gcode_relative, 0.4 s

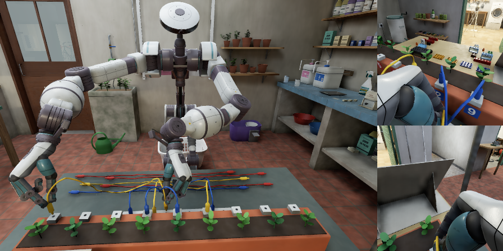R 999 -412 181, 27 35 -90, 71 -70 -6, 0, tips 20 46 154, 25 67 156, 9 54 89. L 930 -59 106, 32 -40 -86, -71 -70 6, 0, tips 20 -48 154, 25 -67 156, 9 -54 89. Base. Camera 1457 -15 602, -92 5 -39, 5 100 0

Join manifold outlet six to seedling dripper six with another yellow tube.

T1 G91 G1 X-0.9 Y0.1 Z-9.9
T2 G91 G1 X2.3 Y0.6 Z-10.2 A-0.6 B-0.9 C0.0 S0.5
